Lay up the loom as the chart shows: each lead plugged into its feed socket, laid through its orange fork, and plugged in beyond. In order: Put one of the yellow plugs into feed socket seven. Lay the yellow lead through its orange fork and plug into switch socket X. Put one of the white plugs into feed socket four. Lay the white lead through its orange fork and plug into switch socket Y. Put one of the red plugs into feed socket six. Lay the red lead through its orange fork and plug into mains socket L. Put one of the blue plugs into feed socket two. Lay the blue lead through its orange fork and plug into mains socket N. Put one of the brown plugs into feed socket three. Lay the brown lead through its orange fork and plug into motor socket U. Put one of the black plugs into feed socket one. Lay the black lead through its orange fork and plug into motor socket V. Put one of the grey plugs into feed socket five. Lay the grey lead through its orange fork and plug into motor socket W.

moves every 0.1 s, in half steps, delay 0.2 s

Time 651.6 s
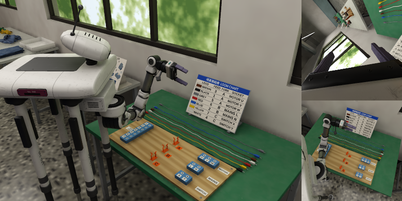C529 R547650592579519442505593537110e475724611

R478468510426504517500e546530456
R475472507426510521500e547522459
R471474503428516522500e548518457
R464476498430522523500e549514455
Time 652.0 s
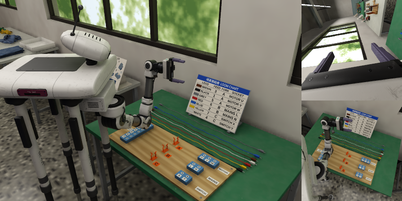C529 R544643595580496440496599489110e482730604

R455476494432528524500e552512452
R446478490433534520500e555510447
R436480488437540515500e557510441
R426486484443546511500e554510438
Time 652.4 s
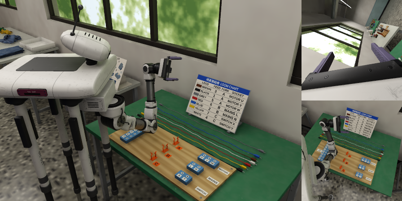C529 R536638595573477435475579444110e492733595

R422494485448550506500e552508433
R420500488451554503500e550508428
R422506494452558502500e548506420
R428512502451564497500e544506416
